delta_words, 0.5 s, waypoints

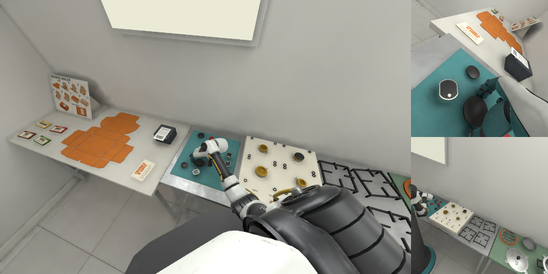R -37 740 440, 0 100 1, -95 0 32, 70, tips 15 5 125, 23 89 126, 7 90 125, -10 40 66, -22 39 60. Base. Head -26 49. Camera 760, 0 75 66, 100 0 0

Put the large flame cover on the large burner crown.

R up 1 tipaway 0 close 19t500507500i500489500m500491500r500500500l500500500 B500500500
